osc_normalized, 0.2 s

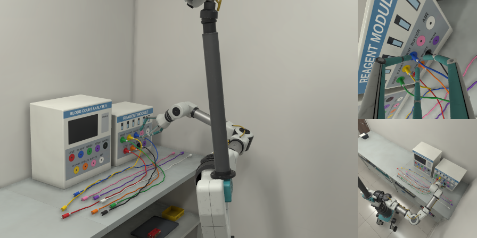R 516 -766 1065, 74 -32 -59, -54 24 -81, 38, tips 0 -25 200, 22 13 199, -22 13 200. Base. Camera -2 1280 1660, 15 -96 -23, -98 -17 6

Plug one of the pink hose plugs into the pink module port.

[-0.116, -0.050, 0.010, 0.006, 0.011, -0.204, 0.56, 0.000, 0.000, 0.000, 0.000, 0.000, 0.000, 0.000, 0.000, 0.000, 0.000, 0.000, 0.000]
